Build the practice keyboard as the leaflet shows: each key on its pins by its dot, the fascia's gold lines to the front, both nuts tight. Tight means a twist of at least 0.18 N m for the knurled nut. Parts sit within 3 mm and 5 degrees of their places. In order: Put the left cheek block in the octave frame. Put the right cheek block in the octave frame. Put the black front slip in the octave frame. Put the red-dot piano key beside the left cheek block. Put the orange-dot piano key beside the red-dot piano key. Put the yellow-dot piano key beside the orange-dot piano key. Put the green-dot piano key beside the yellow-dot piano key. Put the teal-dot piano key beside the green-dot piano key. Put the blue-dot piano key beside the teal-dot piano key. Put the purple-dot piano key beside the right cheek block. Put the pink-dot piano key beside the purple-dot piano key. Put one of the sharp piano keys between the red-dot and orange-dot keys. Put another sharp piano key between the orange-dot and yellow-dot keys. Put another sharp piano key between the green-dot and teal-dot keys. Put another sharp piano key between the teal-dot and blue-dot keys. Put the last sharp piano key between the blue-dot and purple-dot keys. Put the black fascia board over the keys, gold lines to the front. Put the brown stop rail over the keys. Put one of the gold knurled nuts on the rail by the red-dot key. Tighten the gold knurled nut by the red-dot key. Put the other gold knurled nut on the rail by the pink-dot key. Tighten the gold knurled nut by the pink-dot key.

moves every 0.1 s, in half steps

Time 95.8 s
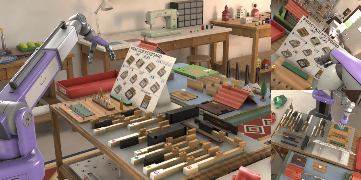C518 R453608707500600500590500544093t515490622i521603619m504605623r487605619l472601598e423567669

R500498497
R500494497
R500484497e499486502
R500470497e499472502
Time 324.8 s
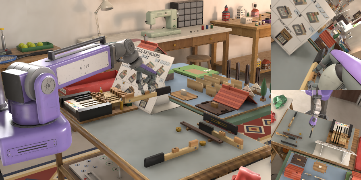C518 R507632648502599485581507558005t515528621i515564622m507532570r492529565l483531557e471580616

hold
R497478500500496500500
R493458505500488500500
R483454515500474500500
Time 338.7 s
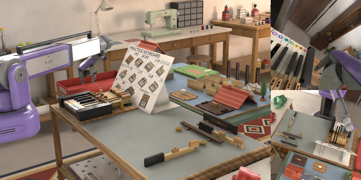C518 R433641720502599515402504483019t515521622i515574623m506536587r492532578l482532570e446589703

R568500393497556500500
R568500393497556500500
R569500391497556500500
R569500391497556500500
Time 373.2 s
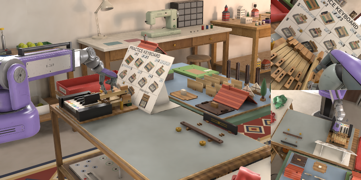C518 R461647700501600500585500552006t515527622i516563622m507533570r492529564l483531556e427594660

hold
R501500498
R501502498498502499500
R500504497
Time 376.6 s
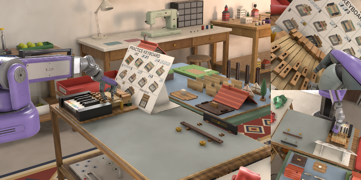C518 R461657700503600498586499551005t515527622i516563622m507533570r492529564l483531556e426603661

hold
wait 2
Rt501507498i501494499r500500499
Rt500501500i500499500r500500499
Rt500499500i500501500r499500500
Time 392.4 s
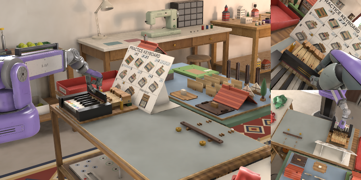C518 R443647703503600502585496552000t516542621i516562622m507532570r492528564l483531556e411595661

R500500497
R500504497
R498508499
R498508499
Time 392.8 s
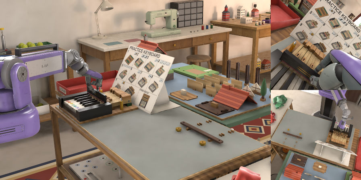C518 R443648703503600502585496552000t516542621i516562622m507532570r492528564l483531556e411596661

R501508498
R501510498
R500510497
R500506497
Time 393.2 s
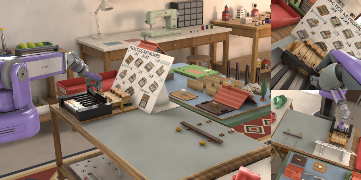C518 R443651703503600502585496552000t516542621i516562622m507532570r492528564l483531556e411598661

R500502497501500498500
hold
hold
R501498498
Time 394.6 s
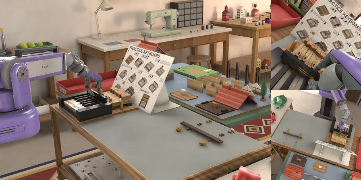C518 R443651703504600502585496552007t515530621i515571623m507534575r492529569l483530560e411598661

Ri500499500m500502509r499501504l500501505
Ri500497500m500502504r499501503l500501503
R501488498t500499501m500501503r500501503l499502504
R503470497m499501504r500501503l500502504
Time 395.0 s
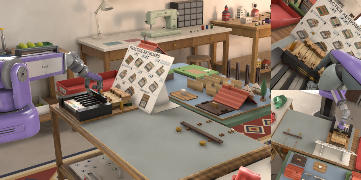C518 R443650703504600502585496552011t515527621i515569623m507536583r491530574l482531565e411598661

R522456489t500497500i500502500r500501503l500501502
R556454475i500503500l500500502
R587462462499500502500t500498500r500501502
R606480454l500500503
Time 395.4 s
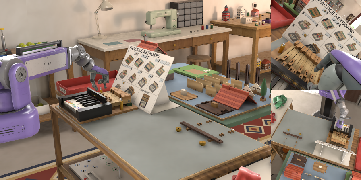C518 R454642699503600502585497552014t515524622i515571623m506536587r492531577l482532568e420591657

R614492450
R617496447
R613498445500500500500
R615498443
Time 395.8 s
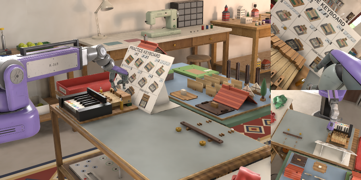C518 R479641688502600502585498552015t515524622i515571623m506536587r492531579l482532570e440590650

R613498442
R613498439498500499500
R608498435
R609498431
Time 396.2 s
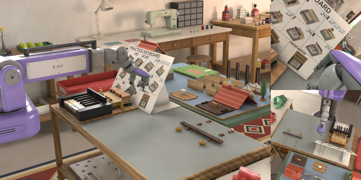C518 R500641678501600501585498553015t515524622i515571623m506536587r492531579l482532570e461590641

R606498429
R604498425500500500500
R598498422
R595498417
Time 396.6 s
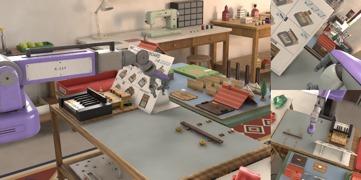C518 R522641662501600501585499553015t515524622i515571623m506536587r492531579l482532570e481590629

R591498412498500499500
R585498407
R580498403
R579498399
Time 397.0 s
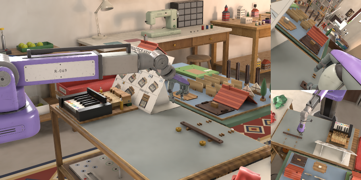C518 R544641641501600501585499553015t515524622i515571623m506536587r492531579l482532570e499590614

R574502401497500500500
R570506403
R563516415
R552532429
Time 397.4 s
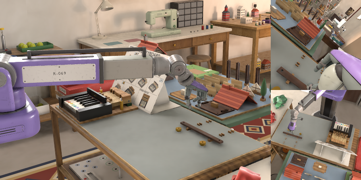C518 R559643621500600500585500553015t515524622i515571623m506536587r492531579l482532570e513591598

R536542449
R516544474
R505534491
R500516497
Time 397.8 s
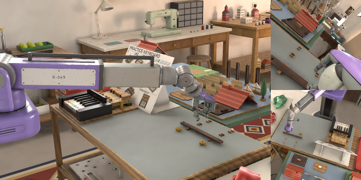C518 R565651614500600500585500553015t515524622i515571623m506536587r492531579l482532570e518599592

hold
hold
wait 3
R497498500
hold
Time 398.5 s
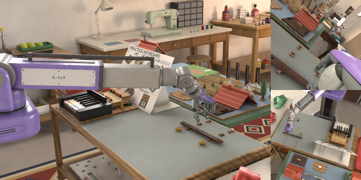C518 R565652614500600500585500553015t515524622i515571623m506536587r492531579l482532570e518599592

R497498500
hold
hold
R498516499
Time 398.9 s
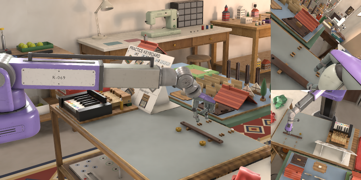C518 R564652614500600500585500553015t515524622i515571623m506536587r492531579l482532570e518599592

R498536499
R498550499
R498554499
R500550500
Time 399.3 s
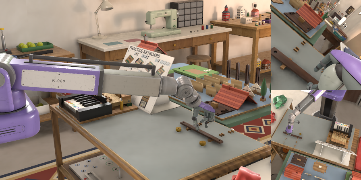C518 R564663614500600500585500553015t515524622i515571623m506536587r492531579l482532570e518608592

R500542500499500502500
R498522499
hold
hold
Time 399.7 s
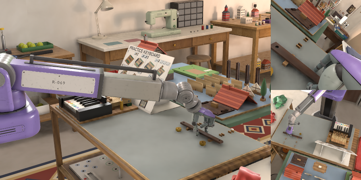C518 R564668614500600499585501553015t515524622i515571623m506536587r492531579l482532570e519613593

R498498499t500504500i501493499
Rt500505500i501491499
Rt500505500i501493499
Rt500505500i500499500
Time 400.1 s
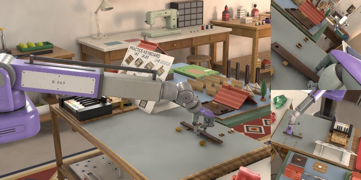C518 R564668614500600499585501553006t515528622i516563622m506536587r492531579l482532570e519613593

Rt500504500
Rt500504500
Rt500505500i500499500
Rt500505500i500498500
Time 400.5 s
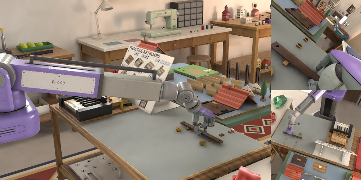C518 R564668614500600499585501553004t515532622i516565623m506536587r492531579l482532570e519613593

Rt500501499i500501500
Rt500506497i500495499m500499498r500499498l501500499
Rt501512495i501489497m501498496r500499496l501499496
Rt501514495i502485497m501498496l502499496
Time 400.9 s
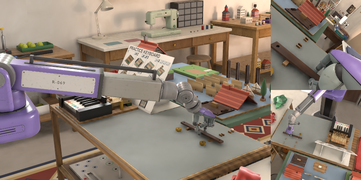C518 R564668614500600499585501553001t515534621i515564622m506535584r492531576l482532568e519613593

Rm501498496r500499496l502499496
Rm500498496r500499496l501499496
R498490499m500498496r500499496l501499496
R498474499t502514495i502488497m500499496r500499496l501499496
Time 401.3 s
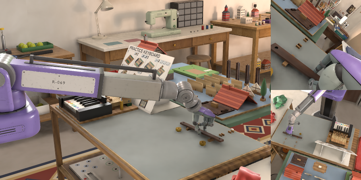C518 R564667614500600499585501553000t515534622i516563622m507533579r492530572l484530563e519612593

R498456499m500499496r500499496l501500496
R498442499m500499496r500499496
R500440500m500499496r500499496l500500498
R500448500m500499496r500499496l500500498
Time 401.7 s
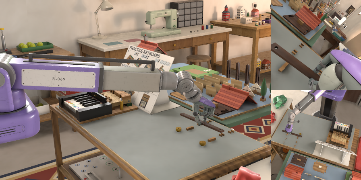C518 R564657614500600499585501553000t515534622i516563622m507532575r492528569l484530559e518603593

R498464499
R498484499m500500497r500500496l500501499
hold
hold
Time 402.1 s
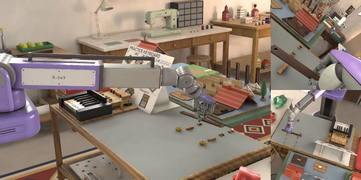C518 R565652614500600499585501553000t515534622i516563622m507531572r492528565l483531557e518599593

Rm500501498r500501498
R496488502
R489472507
R471462523501500498500
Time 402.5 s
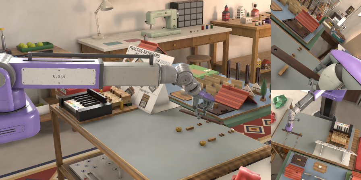C518 R564650615500600499585501553000t515534622i516563622m507532570r492529565l483531557e518597593

R447464547503500500500
R428470568
R416482579503500500500
R412494584
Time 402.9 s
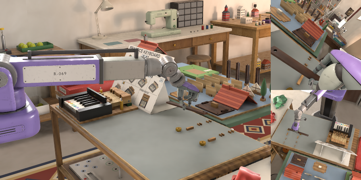C518 R550644628500600501585499553000t515534622i516563622m507532570r492529565l483531557e504593604

R408498585503500500500
R410498584504502501500
R410498584
R412498584
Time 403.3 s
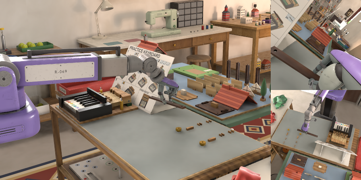C518 R531644647501600502585498552000t515534622i516563622m507532570r492529565l483531557e486593618

R412498584504500501500
R410498584
R410498584
R412498584503500500500
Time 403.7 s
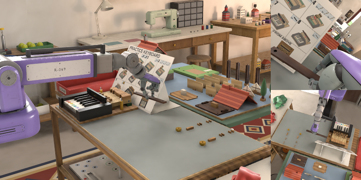C518 R512644665501600504585497552000t515534622i516563622m507532570r492529565l483531557e469593632

R411498585504500501500
R410498584504500501500
R411498582
R411498582504498501500
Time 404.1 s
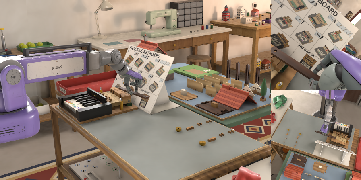C518 R492644684501600506586496551000t515534622i516563622m507532570r492529565l483531557e452593646

R412498584
R415500580504500501500
R417500577
R424504570503500500500
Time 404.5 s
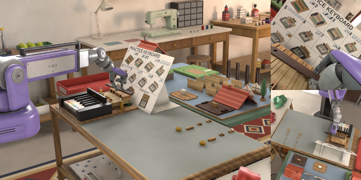C518 R474644702501600508586495551000t515534622i516563622m507532570r492529565l483531557e437594659

R433508561503500500500
R451518545
R473528524
R488524508
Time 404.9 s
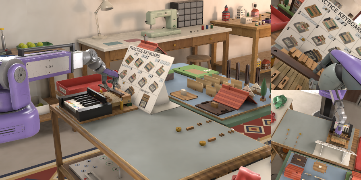C518 R463649712502600509586494551000t515534622i516563622m507532570r492529565l483531557e429597668

R496510502
R498502499
hold
Rt503514495r499500498
